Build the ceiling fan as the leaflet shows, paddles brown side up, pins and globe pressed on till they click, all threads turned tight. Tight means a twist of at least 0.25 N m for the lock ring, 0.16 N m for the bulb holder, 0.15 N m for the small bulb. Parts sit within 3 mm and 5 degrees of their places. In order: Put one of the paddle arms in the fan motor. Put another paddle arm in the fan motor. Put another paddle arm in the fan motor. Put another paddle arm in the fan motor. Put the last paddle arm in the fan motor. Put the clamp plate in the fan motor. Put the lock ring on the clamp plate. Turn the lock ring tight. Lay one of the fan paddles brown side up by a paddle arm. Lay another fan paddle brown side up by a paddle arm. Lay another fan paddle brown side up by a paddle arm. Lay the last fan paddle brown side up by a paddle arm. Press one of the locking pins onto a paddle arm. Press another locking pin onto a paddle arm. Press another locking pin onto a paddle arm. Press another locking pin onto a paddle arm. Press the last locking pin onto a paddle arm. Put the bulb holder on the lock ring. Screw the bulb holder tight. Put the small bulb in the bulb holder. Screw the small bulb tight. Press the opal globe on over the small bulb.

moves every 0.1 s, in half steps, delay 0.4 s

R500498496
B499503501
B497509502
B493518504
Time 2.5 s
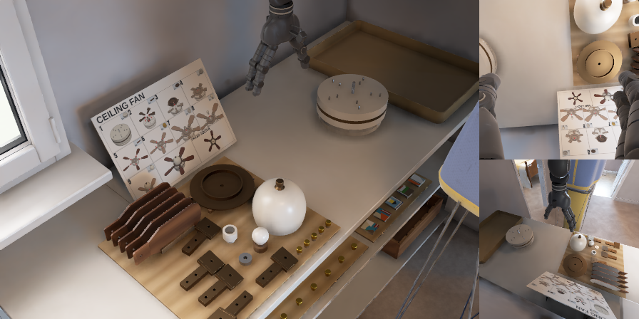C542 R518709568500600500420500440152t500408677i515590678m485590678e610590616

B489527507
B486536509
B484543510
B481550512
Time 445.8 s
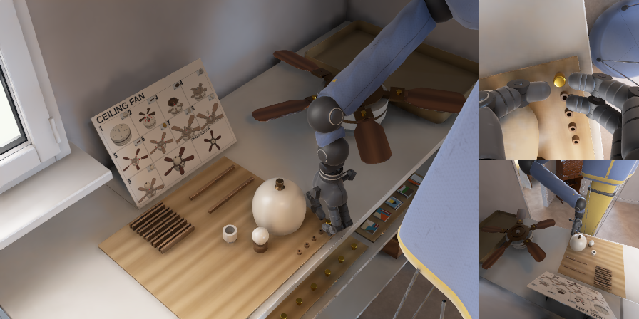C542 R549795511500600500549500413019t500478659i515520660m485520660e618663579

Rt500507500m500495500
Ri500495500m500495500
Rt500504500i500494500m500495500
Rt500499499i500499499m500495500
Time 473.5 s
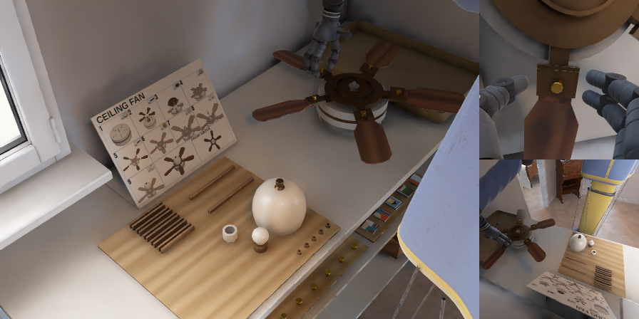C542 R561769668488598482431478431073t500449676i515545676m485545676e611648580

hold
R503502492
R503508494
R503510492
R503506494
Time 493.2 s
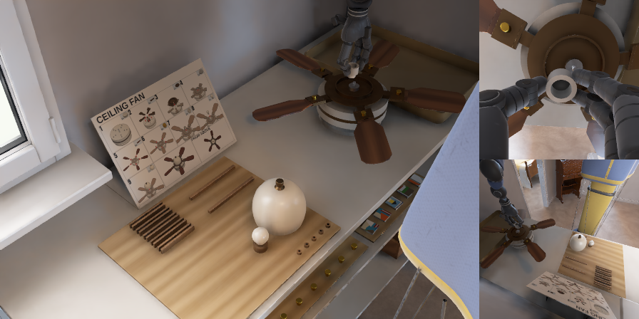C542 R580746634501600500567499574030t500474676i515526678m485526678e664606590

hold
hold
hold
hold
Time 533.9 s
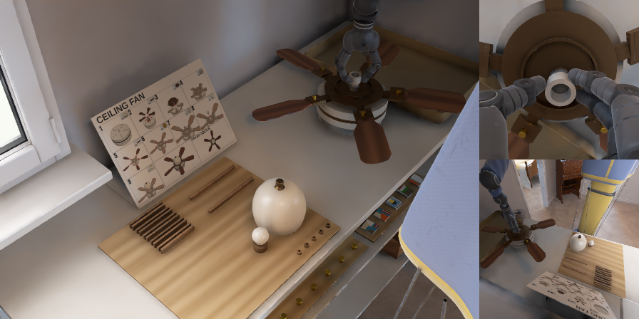C542 R586759639499600501400499507034t500471677i515520675m485534679e676638589

R482436459500480500500t500494501i500511501m500504500e500468504
R464446435500464500500e488456505
R450474414500450500500i500505502m500501500e474464506
R443496405500444498500t500499500i500501501e464484505
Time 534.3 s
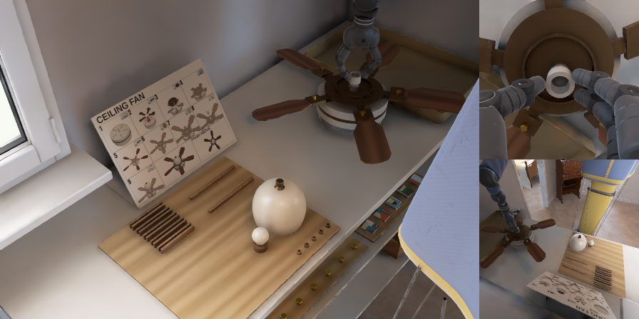C542 R586755640499600501400499507037t500470676i515525676m485532679e677636589

R445502402500442498500t500499500e460492505
R443500403498442500500
R445502400498442500500
R447502400500442500500
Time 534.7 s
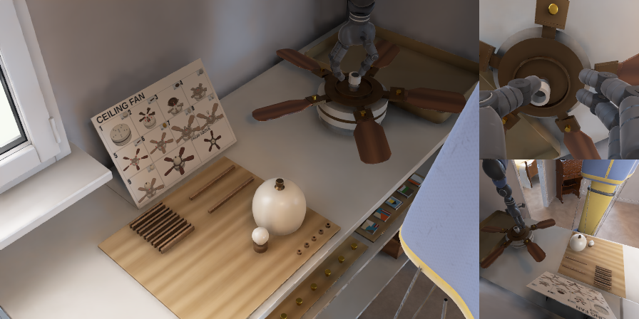C542 R577747625498600501403499477049t500464677i515536678m485536679e676627590

R443500401500442500500e448498503
R443500401498444498500e440498501
R443500401498444498500e436500500
R445502400500442500500e436498500
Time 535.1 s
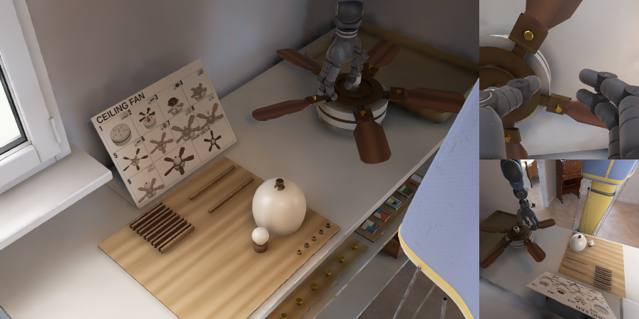C542 R567748607499600501419499442050t500463677i515536678m485536678e668625591

R445502400500442500500
R447502400500442500500
R443496405500444500500
R445502400498444500500e419498489
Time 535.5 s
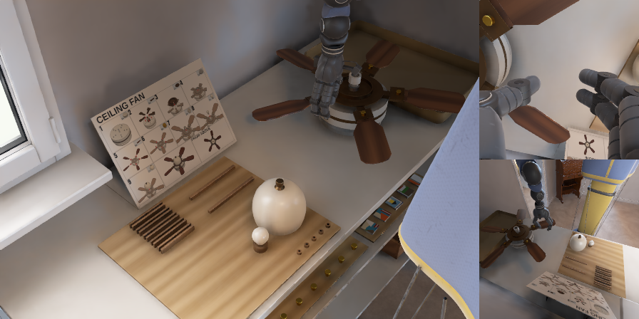C542 R553748583499600500456500410050t500463677i515536678m485536678e655624591

R445502402498444500500
R445500402500442500500
R445502400500442500500
R443500401500444500500
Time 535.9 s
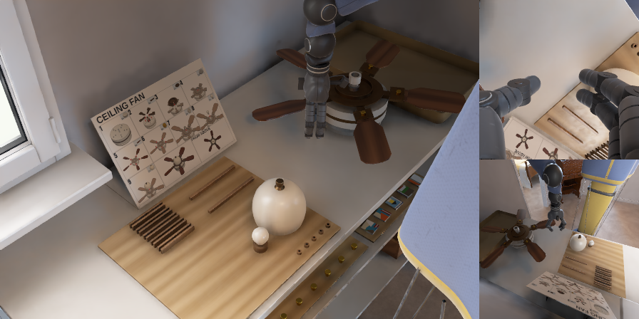C542 R541750562500600501499501400050t500463677i515536678m485536678e639624590

R443500403500444500500e409500470
R445500402500442500500e409496466
R445502402500442500500
R445502402498444500500
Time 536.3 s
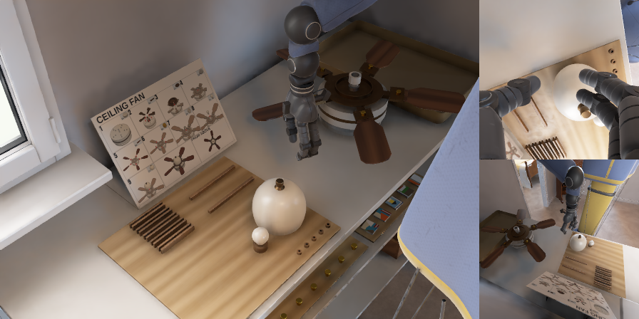C542 R530750543500600500537500407050t500463677i515536678m485536678e620623586

R445502402498444500500e412498456
R447512404500446500500
R450530408500448502500
R457550423500456502500
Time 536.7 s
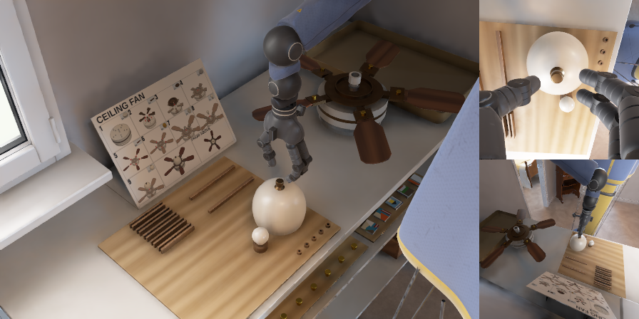C542 R517751519500600500577500436050t500463677i515536678m485536678e598622578

R471572448500470502500
R485576469500482500500
R495560488e495558490
R500536496e508542501
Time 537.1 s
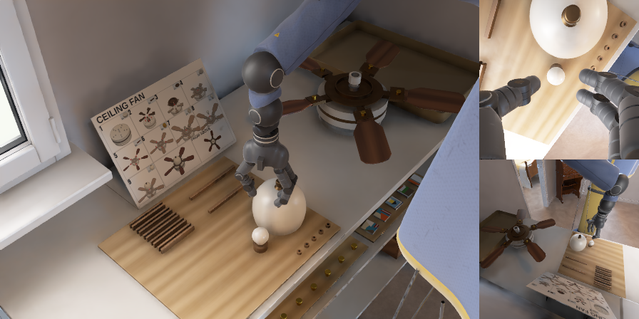C542 R505756499500600500596500472050t500463677i515536678m485536678e579624566

hold
R500500498500500502500
hold
hold
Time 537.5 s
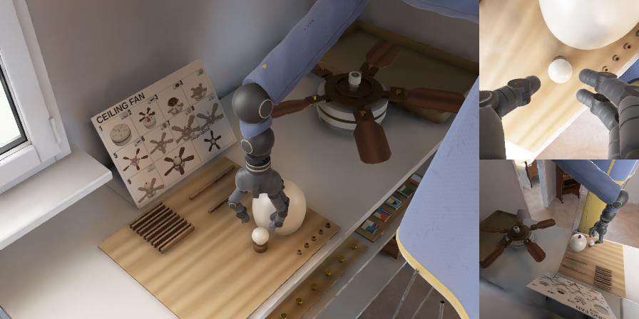C542 R502771494501600500599499483050t500463677i515536678m485536678e571635560

hold
hold
R500500498
hold
hold
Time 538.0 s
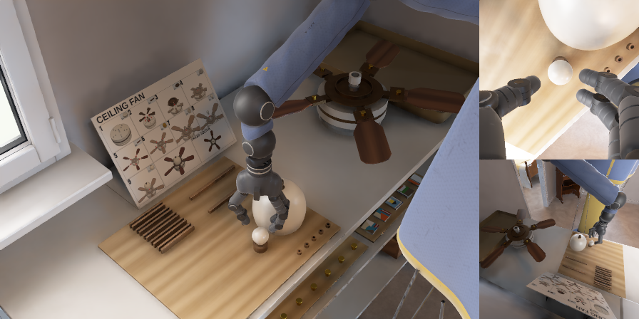C542 R502772494500600500599500483050t500463677i515536678m485536678e571637560

hold
R500520498
R500540498
R500548496
R498544496502502500500
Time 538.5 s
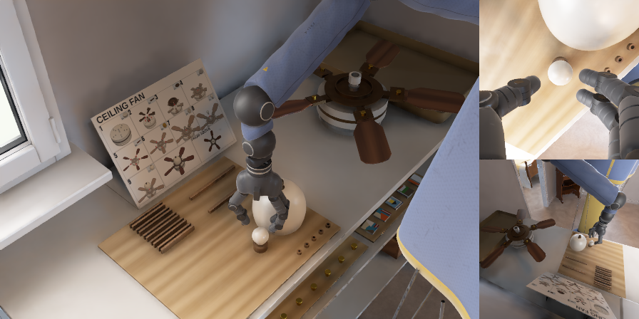C542 R502772494500600500599500483050t500463677i515536678m485536678e572637560

R500534498
R500522498
R500510498
hold
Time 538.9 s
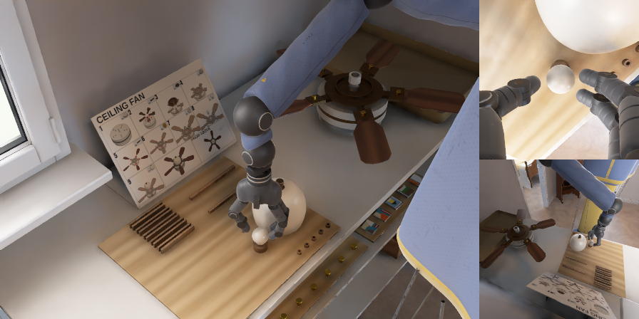C542 R502781494500600500599500483050t500463677i515536678m485536678e571643559

hold
Rt500504500i500496500m500495500
Rt500505500i500495500m500494500
Rt500505500i500495500
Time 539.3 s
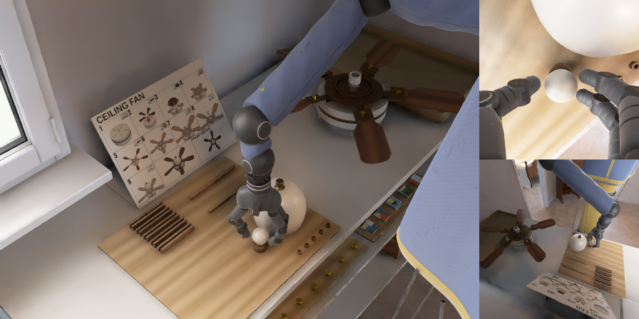C542 R502785494500600501598500482050t500463677i515536678m485536678e571647557

Rt500505500i500495500m500494500
Rt500505500i500495500m500494500
Rt500499500i500495500m500499500
Rt500502499i500499499m500498499
Rt500506498i500498499m500496498
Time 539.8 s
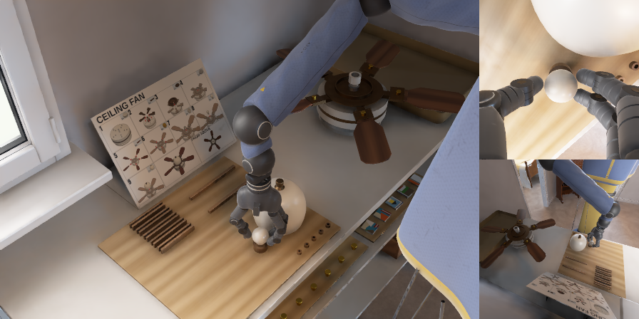C542 R502785494500600501598500482041t500468677i515531678m485531678e571647557

Rt500510497i500496498m500494498
Ri500495499
Rt500508498
hold
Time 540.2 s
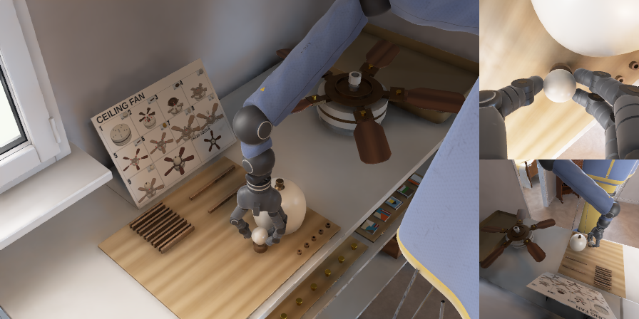C542 R502785494500600501598500482038t500468677i515529678m485529678e571647557

hold
R500476498m500494499
R500448498
R502418502
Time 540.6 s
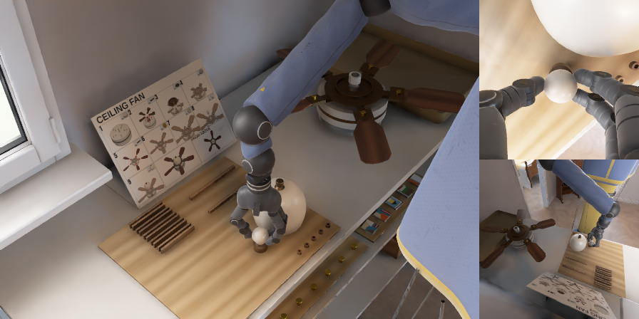C542 R502785494500600501598500482036t500470676i515529678m485528678e571647557

R505396506500498500500
R509378515500496500500e520410526
R519378528500494498500
R528384548500490498500
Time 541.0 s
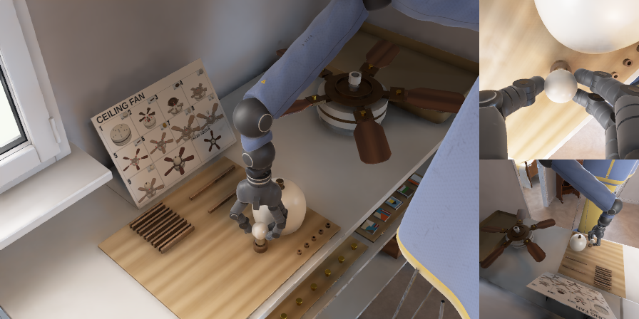C542 R502780494500600501598500482036t500470676i515529678m485529678e571643558

R538394565500486498500
R547414582500482498500
R555434596500480498500
R559456605500478498500e601452547
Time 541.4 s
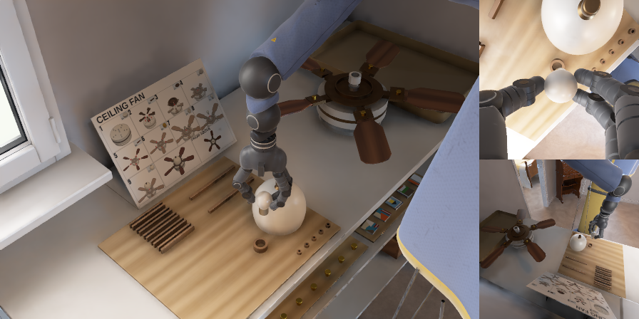C542 R505753499499600501599501486036t500470676i515529678m485529678e576625564

R564472607500478498500e602462543
R562486607500478498500e602476539
R562494611500476500500e601482533
R562498611500476500500
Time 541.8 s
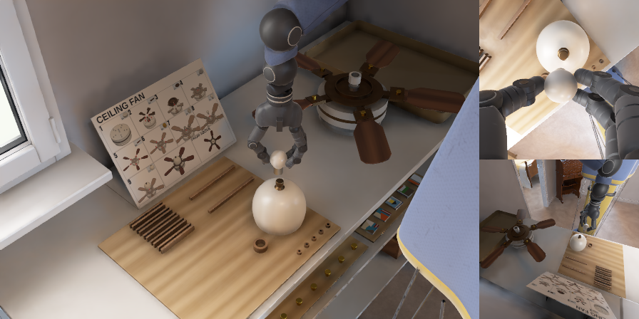C542 R516736518500600501600500500036t500470676i515529678m485529678e594610575

R564498609502478498500
R564500609502478498500
R564500609502478500500
R564498609502478500500e581488511
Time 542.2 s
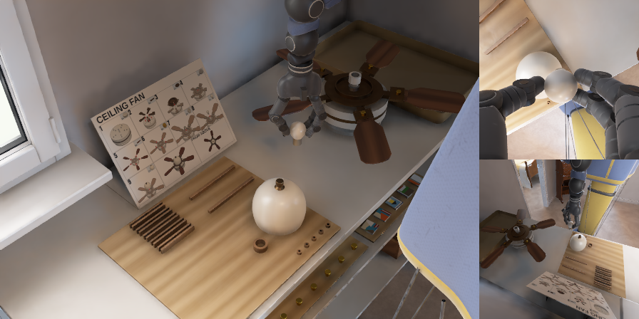C542 R530733543500600500598500518036t500470676i515529678m485529678e616603583

R564498611502476500500e577486507
R562498609500476500500e573492506
R564498607500478500500e569498504
R564498611502478500500e556496501
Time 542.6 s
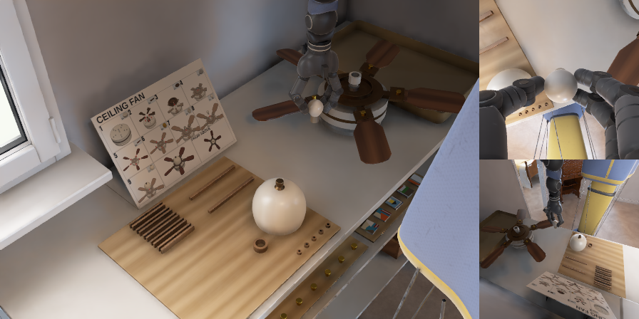C542 R544734568500600500594500534036t500470676i515529678m485529678e637601588

R564498611502478500500
R564496611502476500500
R562498609502476500500
R564498609502478500500
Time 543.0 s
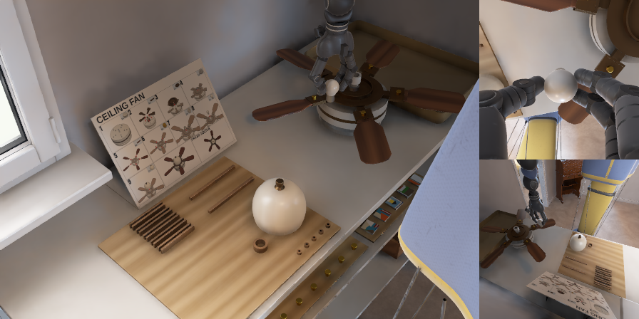C542 R557734590500600500587500549036t500470676i515529678m485529678e653598589

R561498605502478500500e530522501
R554504594502480500500e522532504
R545514578504484498500
R526524546504490498500
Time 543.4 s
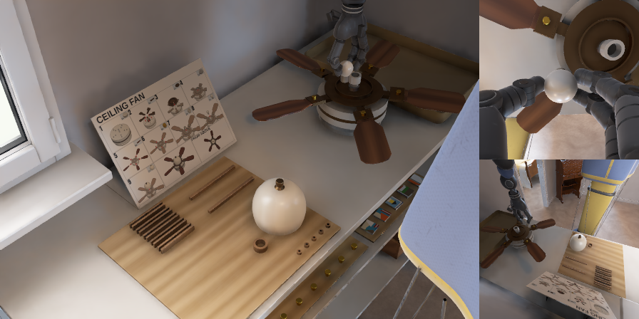C542 R573734619500600500576501565036t500470676i515529678m485529678e664597589

R509530515502496500500
R500518500
hold
hold
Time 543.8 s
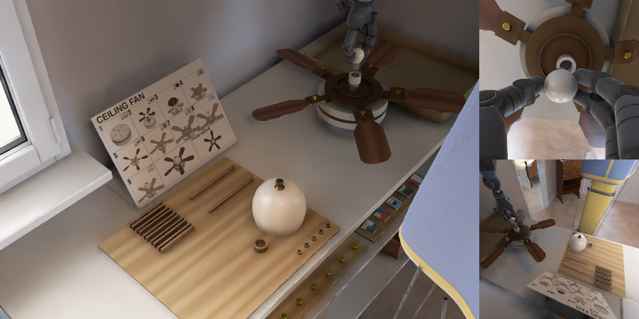C542 R584737639500600500566500575036t500470676i515529678m485529678e669601589

R500496496
hold
hold
R498496496
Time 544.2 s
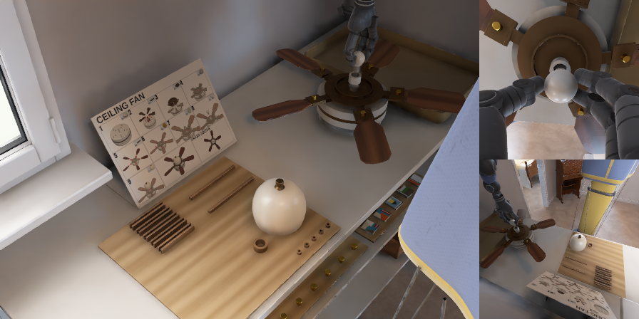C542 R585741640500600500566500576036t500470676i515529678m485529678e669603590

hold
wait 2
R498504496
R498512496500500502500
R500514496
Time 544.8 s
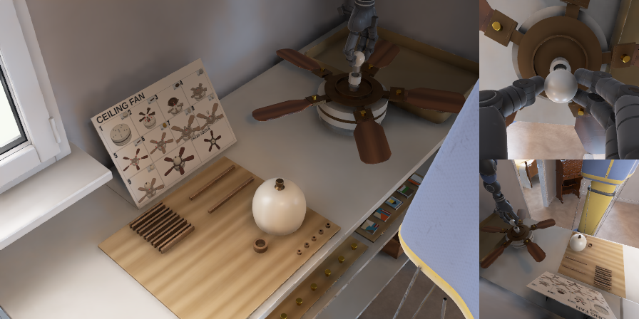C542 R585741640500600501566500575036t500470676i515529678m485529678e669603590

R500510498
R500508498
R500506496
R500506496
R500506496
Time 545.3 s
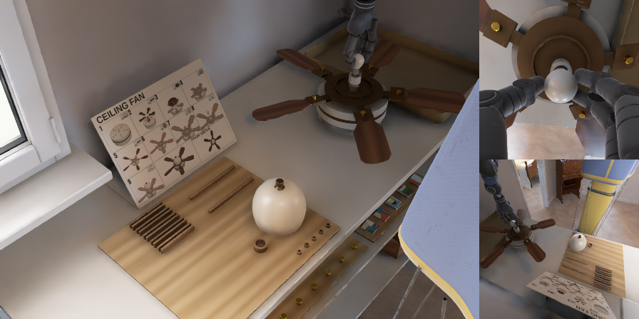C542 R585743640499600500566500575036t500470676i515529678m485529678e669605590

R500506498
R500504498
Ri500494498m500493498
hold
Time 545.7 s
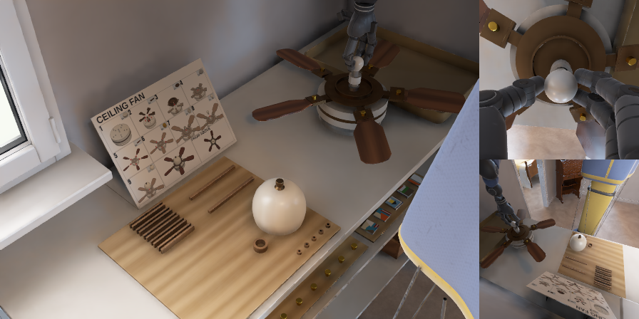C542 R585746640499600500566500576036t500470676i515529678m485528678e668606590

Rt500506499
R500496496502500500500
hold
hold
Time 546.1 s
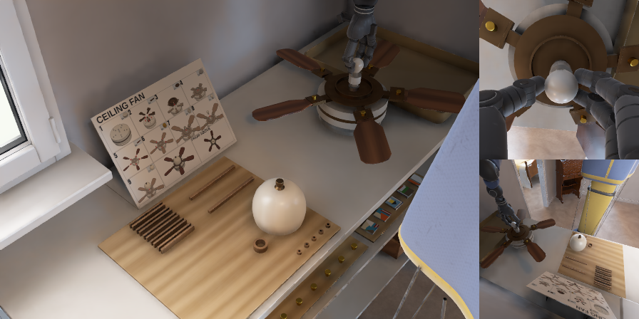C542 R585747640499600500566500575035t500471676i515528678m485528678e668607590

R498496496500532500500
R498496496500564500500
R498496496500584500500
R498496498500596500500
R498496496500600498500e498532502
